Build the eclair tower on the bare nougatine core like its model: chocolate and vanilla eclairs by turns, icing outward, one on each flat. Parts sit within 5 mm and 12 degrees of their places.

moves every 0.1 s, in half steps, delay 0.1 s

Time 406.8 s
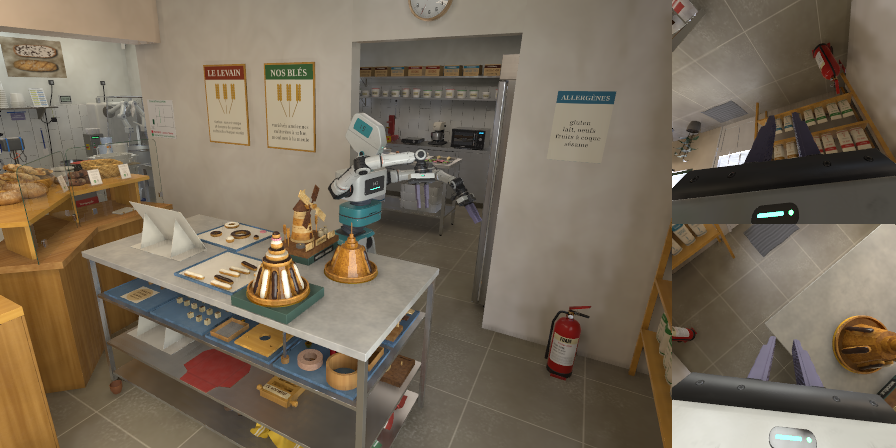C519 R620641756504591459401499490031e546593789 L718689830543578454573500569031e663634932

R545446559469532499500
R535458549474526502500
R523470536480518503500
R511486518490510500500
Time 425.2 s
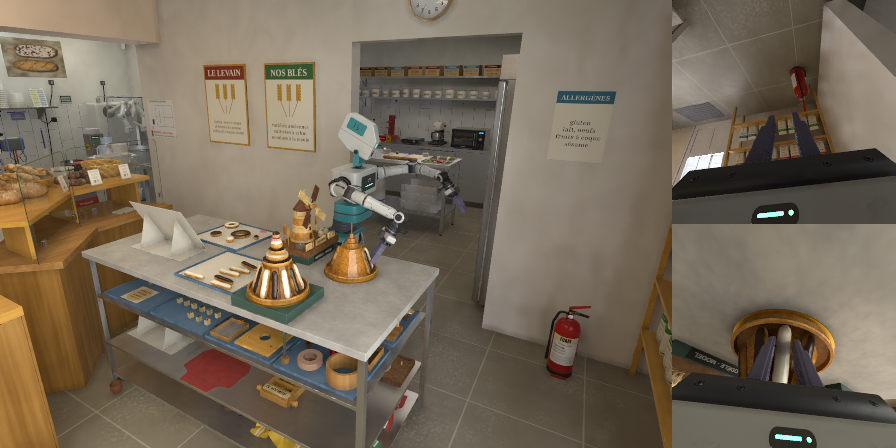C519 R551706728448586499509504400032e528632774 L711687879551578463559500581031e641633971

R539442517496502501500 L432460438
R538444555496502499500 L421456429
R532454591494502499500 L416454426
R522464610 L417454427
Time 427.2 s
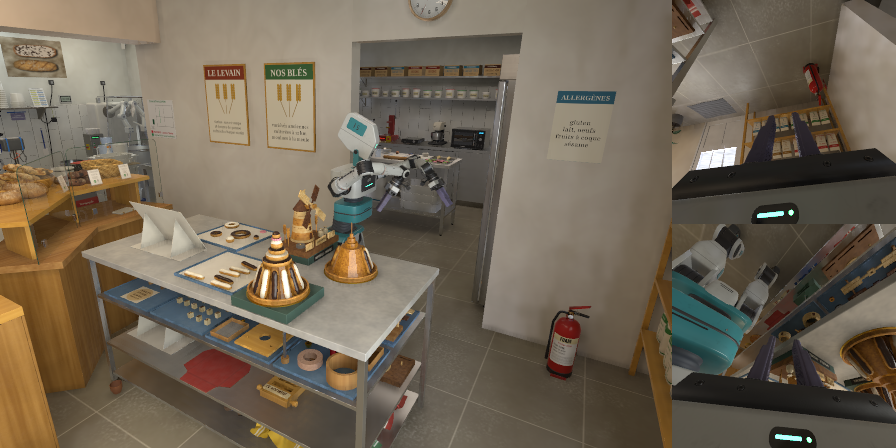C519 R568671840449586495508499400032e546601796 L679669851551578463558500581031e641621951

R508488566
R503494536
R501498512
hold
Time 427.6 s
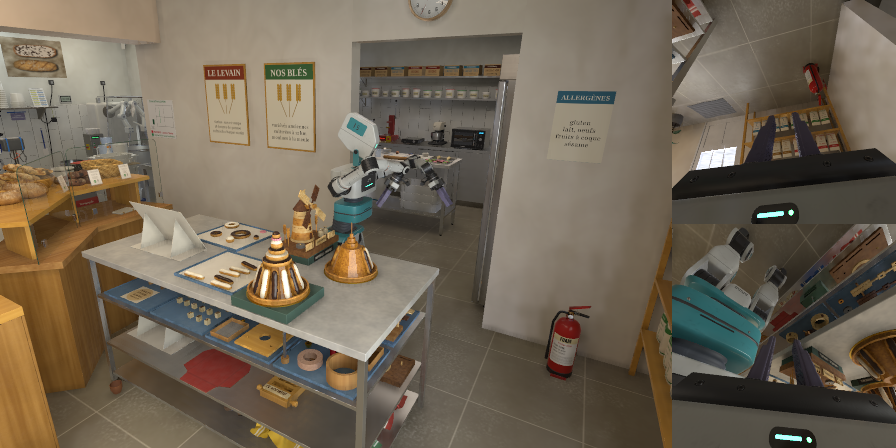C519 R569670849449586495508499400032e551600801 L679669851551578463558500581031e641621951

hold
hold
B503500500
B509500500
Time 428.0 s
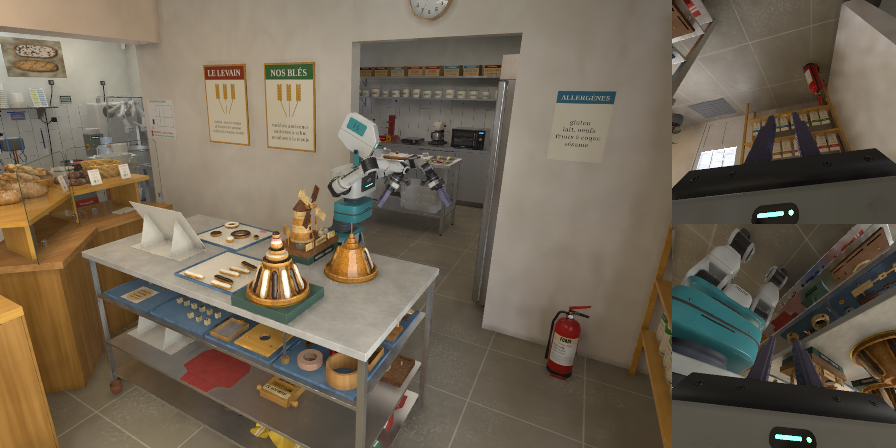C519 R570670849449586496507500400032e551600800 L679669851551578463558500581031e642621951

B516500500
B522500500
B528500500
B534500499
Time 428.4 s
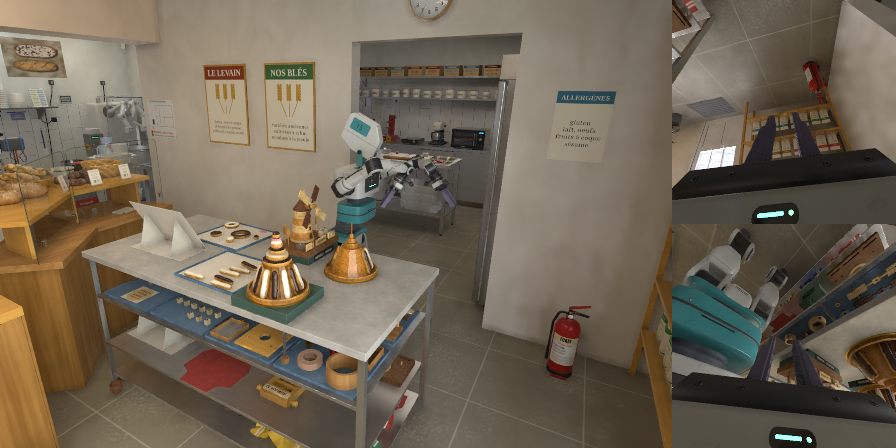C519 R577670844449586496507500400032e559600796 L687669847551577463558500581031e649621947

B540500499
L501502498 B545500500
B550500500
B554500500
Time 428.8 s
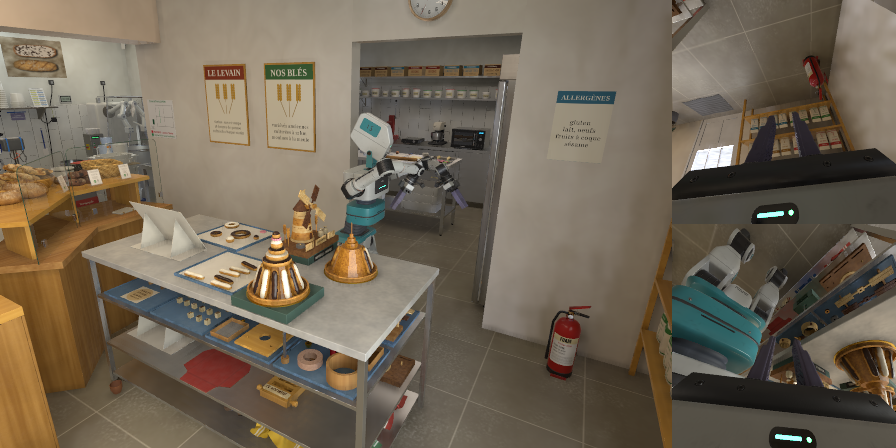C519 R594670835449586496507500400032e575600786 L704669837551578463559500581031e666621937

B558500499
B562500499
B565500500
B568500500
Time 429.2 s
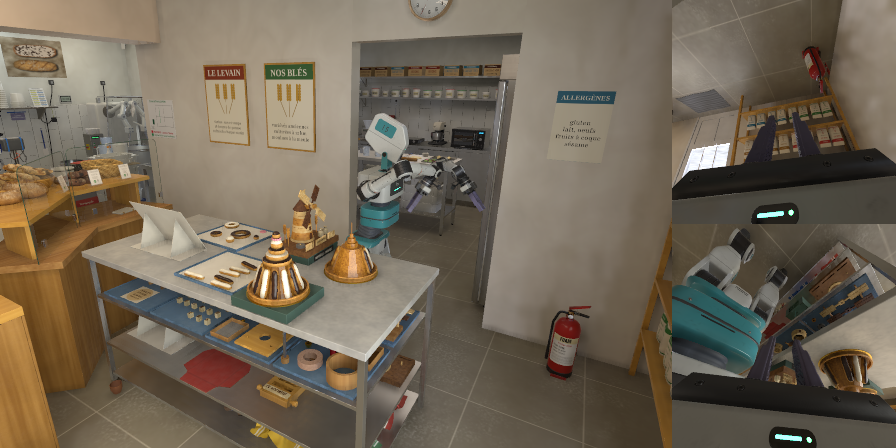C519 R617670821449586496507500400032e598600772 L727669823551578463559500581031e689621923

B570500500
B571500499
B572500499
B573500499
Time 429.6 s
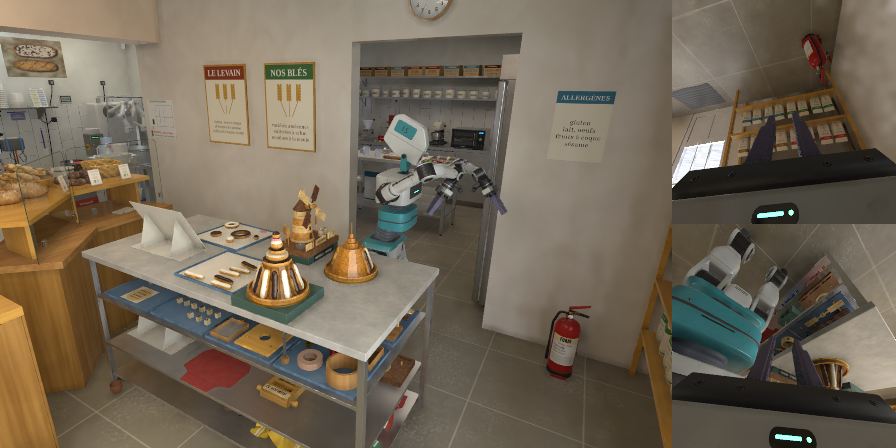C519 R644670805449586496507500400032e625600757 L754669807551578463559500581031e716621907

B573500500
B572500500
B570500500
B568500499
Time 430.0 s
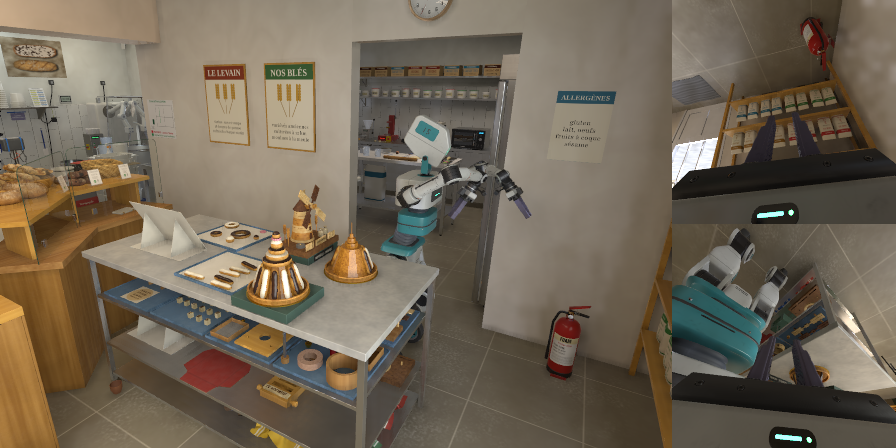C519 R671670789449586496507500400032e652600741 L781669791551578463559500581031e744621891

B566500499
B564500500
B560500500
B556500499
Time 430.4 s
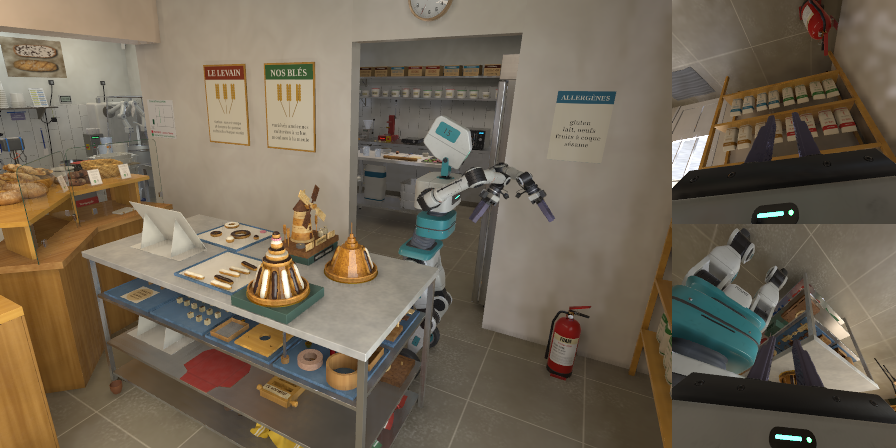C519 R696670775448586496507500400032e676600726 L805669776551578463559500581031e768621877

B552500499
B547500500
B542500500
B536500500
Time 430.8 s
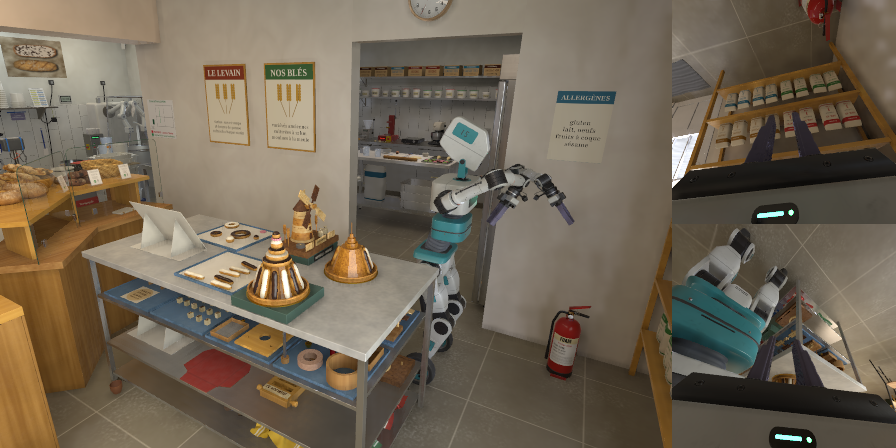C519 R714670764448586497506500400032e694600716 L824669765551578463559500581031e786621866

B531500500
B525500500
B518500500
B512500500
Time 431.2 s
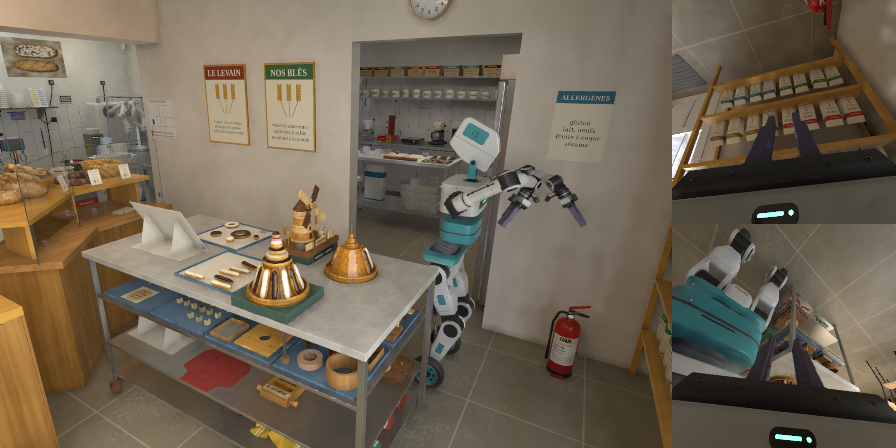C519 R723670758448586497506500400032e704600710 L833669760551578463559500581031e796621860

hold
B503500498
B505500492
B509500485
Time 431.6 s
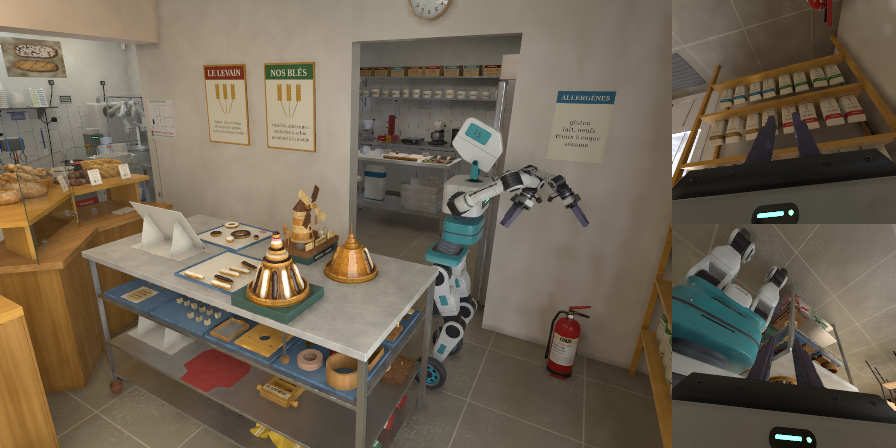C519 R724670757449586497506500400032e705600708 L834669757550577462560500580031e798621858

B514499479
L500502498 B519499472
B523499466
B527499459
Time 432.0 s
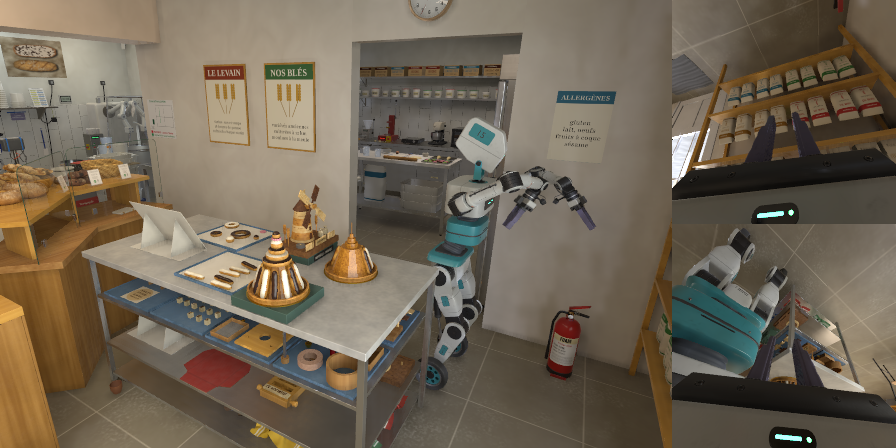C519 R726670749449586501497500400032e702600703 L835669741547578458566500575031e808621844

L501500498 B531499454
R500500498 B534499448
L500502498 B537498443
B541498438
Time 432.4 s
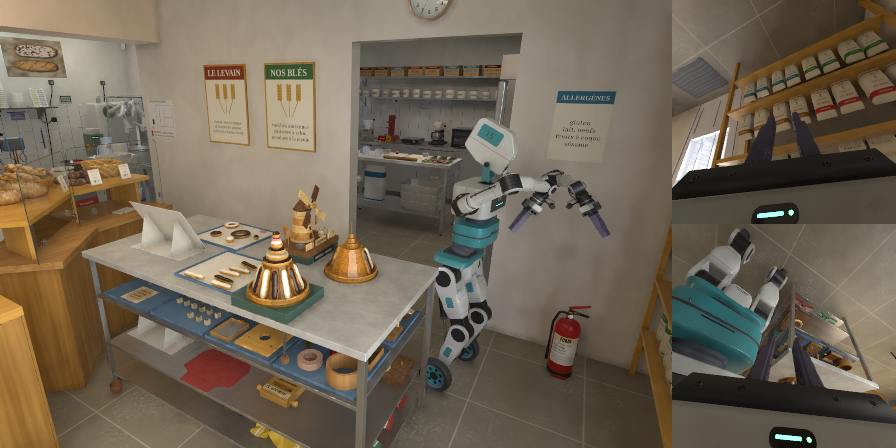C519 R727670735449586509482500402032e697600692 L834669709540578451577500564031e823621815

L500500498 B544497433
B546497429
B548497426
R498500500500502500500 L498500499 B550496423
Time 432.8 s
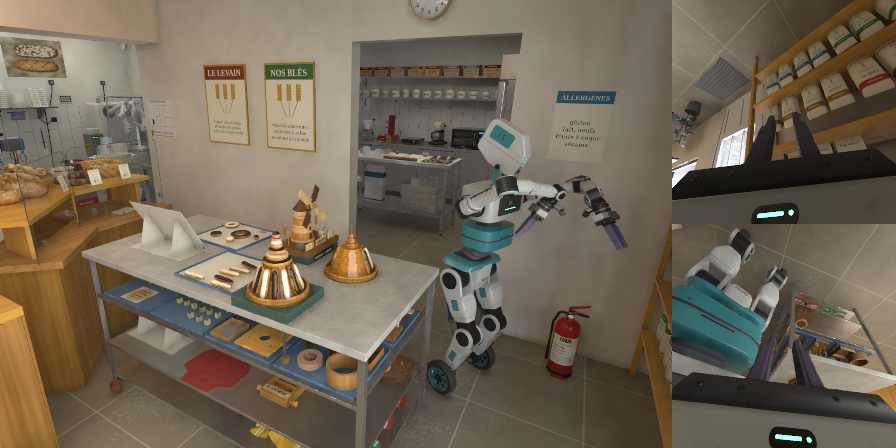C519 R725670715452586520461500408032e686600680 L824669667529578444589500546031e835621773

B552496421
L498500499 B554496419
B554496417
B554496416
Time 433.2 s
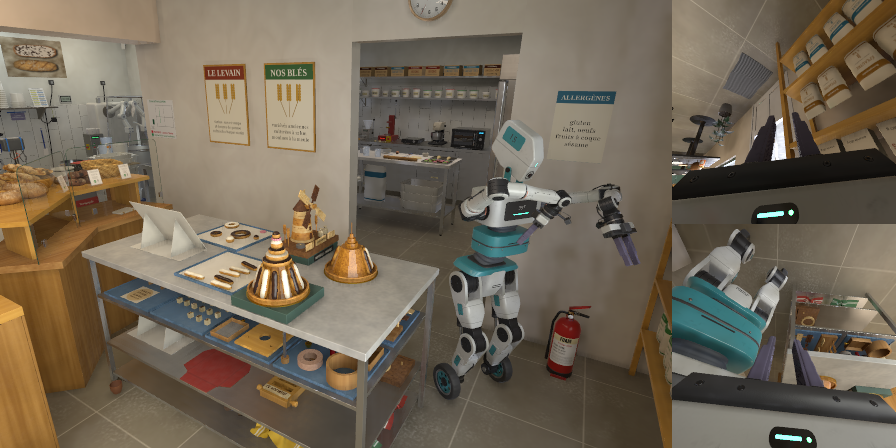C519 R718670693459586531439500421032e671600668 L802669622514578439597500523031e839621722

B555496416
B555496416
B554495417
B553496419
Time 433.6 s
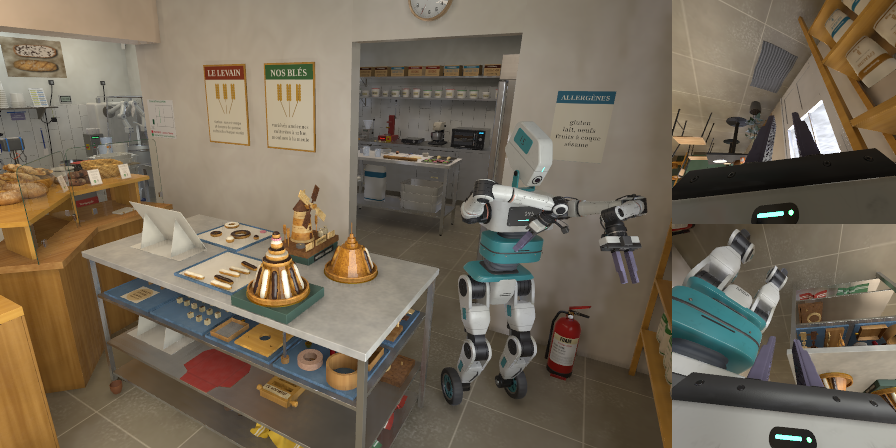C519 R705670673468586541421500439032e653600661 L768669583498578437600500497031e829621670

B552496421
B550496423
B548497426
B546497429
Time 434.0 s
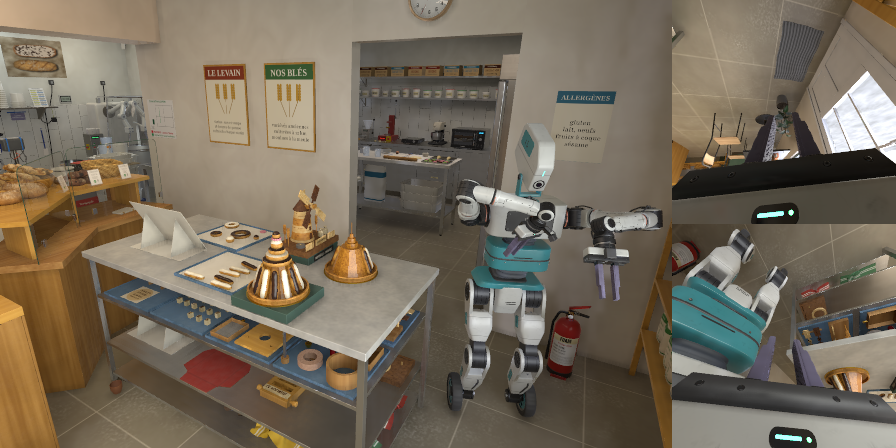C519 R688670658479586547409500459032e635600658 L728669556483578439597500474031e808621626

B544497433
B541498438
B537498443
L502498501 B534498448
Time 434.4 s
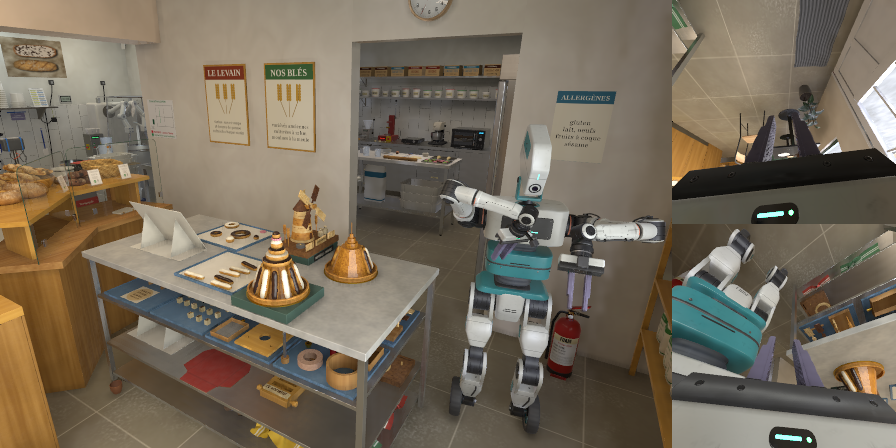C519 R672670649488586550403500477032e621600659 L692669541472578444590500456031e784621595

L502498501 B530499454
R500500500 B526500460
B522500466
R502500500500498500500 B518499472
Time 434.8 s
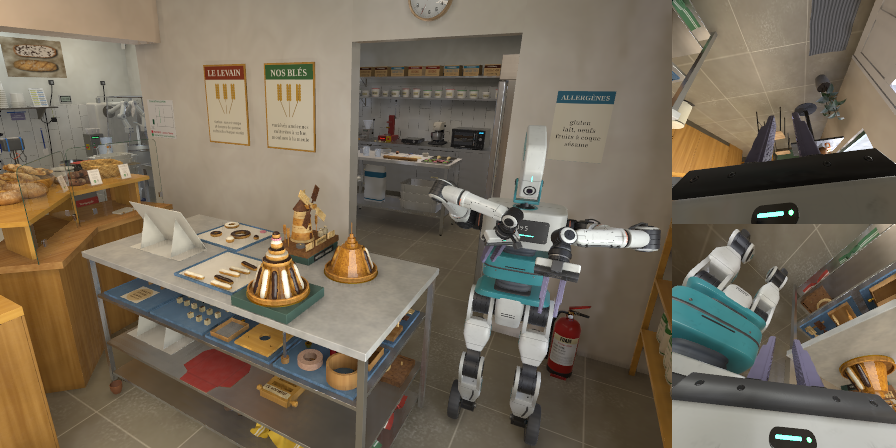C519 R661670644495586551401500490032e612600661 L668669535465578448583500445031e766621577

R500500500 L502500500 B514499479
B510500486
B505500493
B502500498
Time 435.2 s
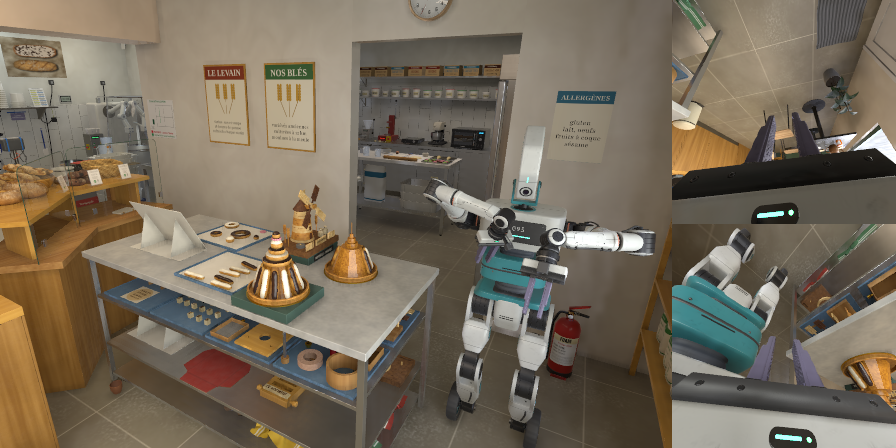C519 R657670643497586552400500493032e608600662 L658669533463578449581500441031e759621571

L502498501 B505500500
B511500500
B517500500
B523500500
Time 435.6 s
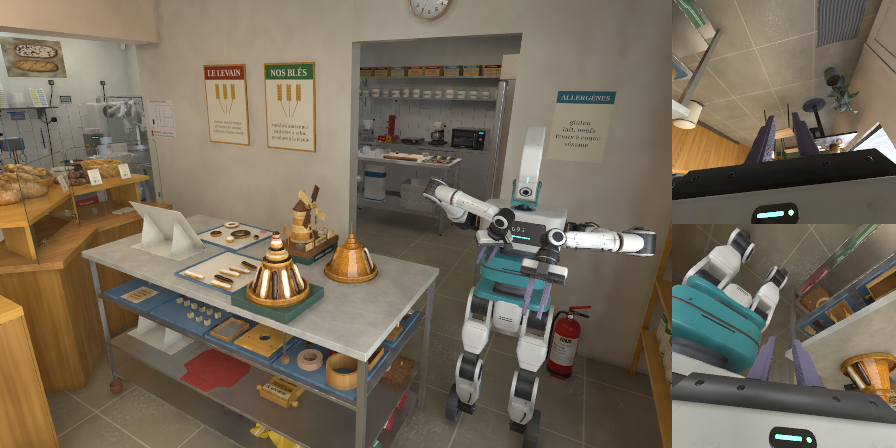C519 R655670640497586551400500493032e606600659 L657669530463578449581500441031e757621567

B529500500
B534500500
B539500500
B544500500
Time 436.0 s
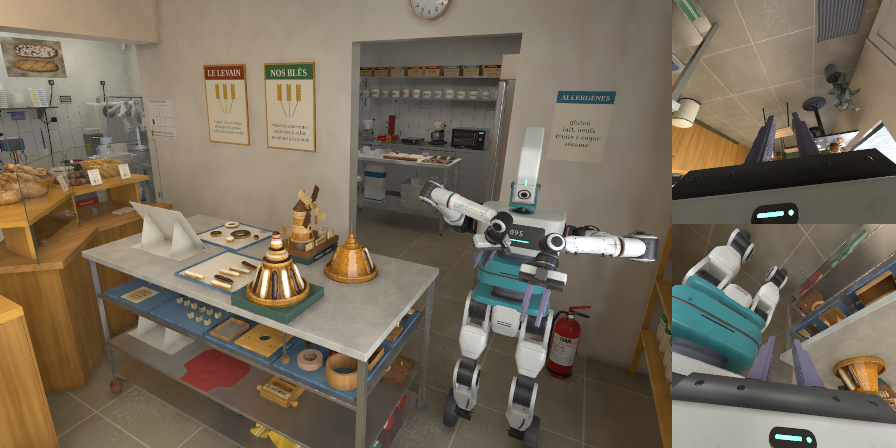C519 R648670627497586551400500493032e599600646 L649669517463578449581500441031e749621555

B549500500
B553500500
B556500500
B560500500
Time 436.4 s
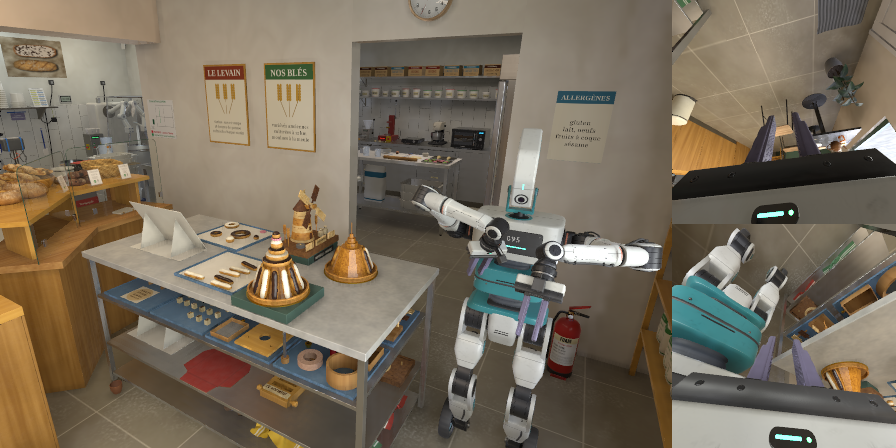C519 R636670608497586551400500493032e587600627 L638669498463578449581500441031e738621535

B563500500
B566500501
B568500501
B570500500
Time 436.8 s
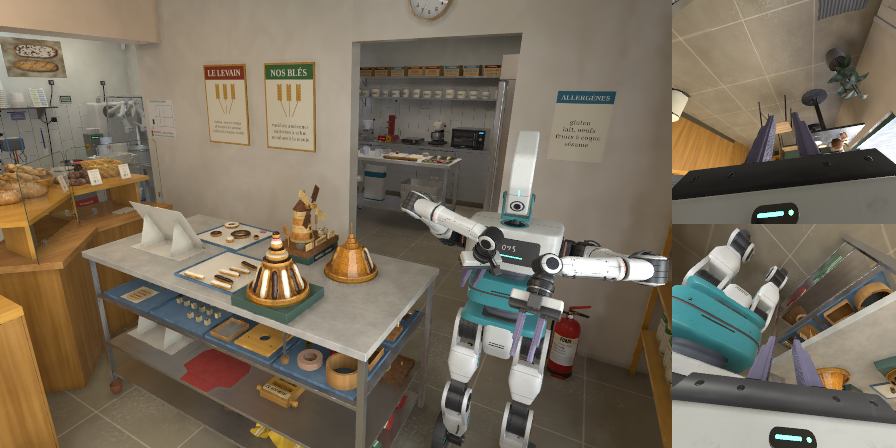C519 R622670583496586551400500493032e573600602 L623669473463578449581500441031e724621510

B572500500
B573500500
B573500500
B573500500
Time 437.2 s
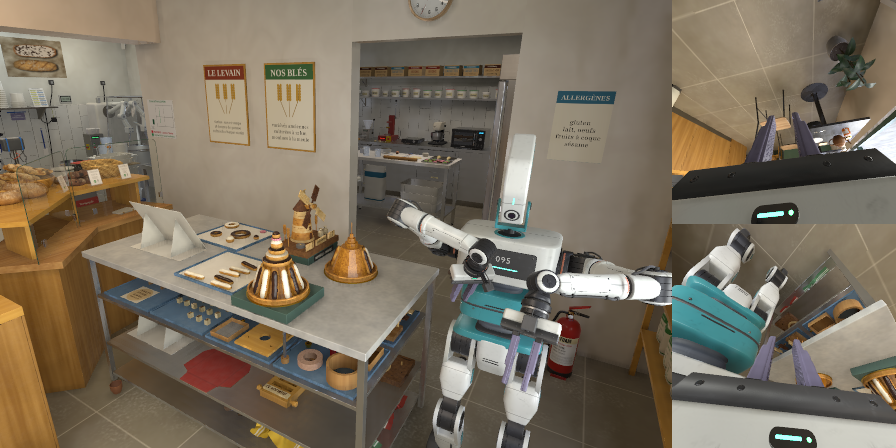C519 R605670555497586551400500493032e557600574 L607669445463578449581500441031e707621483

B573500500
B572500500
B571500500
B569500501
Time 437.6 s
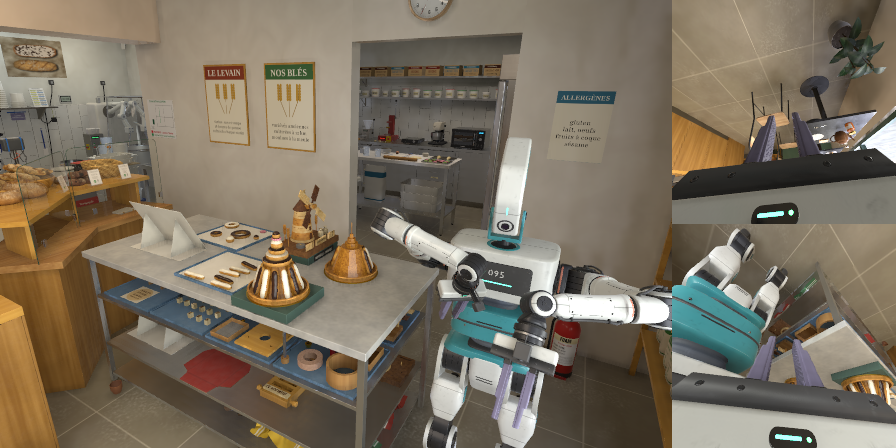C519 R589670528497586551400500493032e541600547 L591669418463578449581500441031e691621455

B567500501
B564500500
B561500500
B557500500
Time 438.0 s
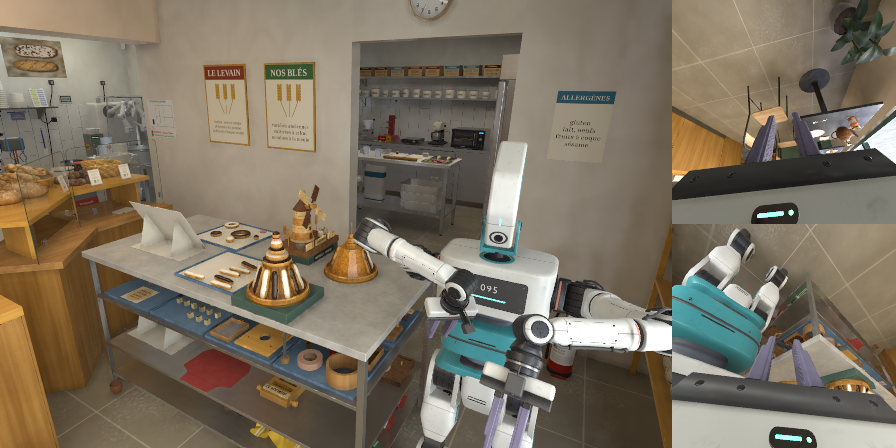C519 R575670503497586551400500493032e526600522 L577669393463578449581500441031e677621431

B553500500
B549500500
B545500500
B541500500
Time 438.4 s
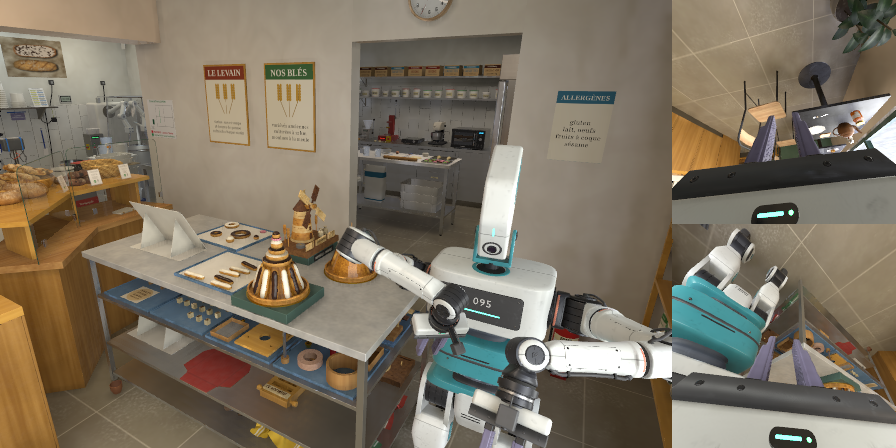C519 R564670484497586551400500493032e515600503 L566669374463578449581500441031e666621412

B535500500
B530500500
B524500500
B518500500
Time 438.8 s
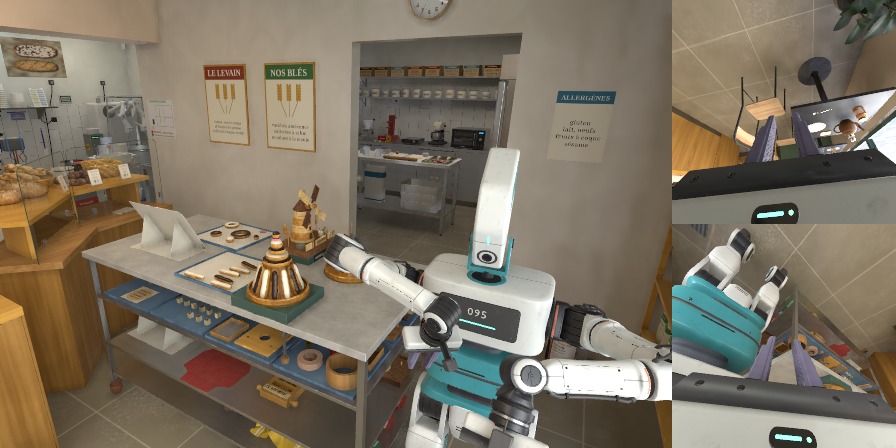C519 R557670472497586552400500493032e508600491 L559669363463578449581500441031e659621400

B513500500
B507500500
B503500499
B505500493
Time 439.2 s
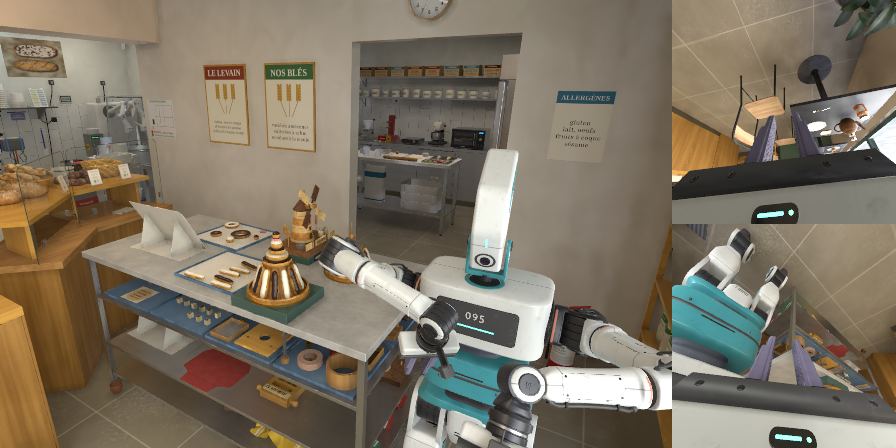C519 R555670469497586552400500493032e507600488 L557669359463578449581500441031e657621397

B512500483
B519500473
L495504497 B526500464
L496502501 B532499456
